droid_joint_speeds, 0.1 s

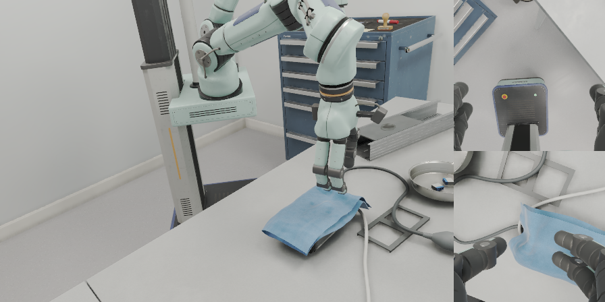R joints 40 55 -79 57 27 108 -4, 313 -848 883, 9 12 -99, -60 -79 -16, 61, tips 0 -42 177, 15 42 179, -15 42 178. L joints -48 41 -12 83 -32 82 108, 522 -105 1027, 0 0 -100, 0 -100 0, 152, tips 0 92 177, 15 -91 178, -15 -91 178. Torso joints 455. Camera 110 -1501 1273, -4 90 -43, 99 -2 -13

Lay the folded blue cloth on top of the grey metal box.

[0.02, 0.11, -0.17, -0.54, -0.04, -0.03, 0.43, 0.60, 0.000, 0.000, 0.000, 0.000, 0.000, 0.000, 0.000, 0.000, 0.000, 0.00, 0.01, 0.00, -0.01, 0.00, 0.00, 0.00, 0.00, 0.000, 0.000, 0.000, 0.000, 0.000, 0.000, 0.000, 0.000, 0.000, 0.000]
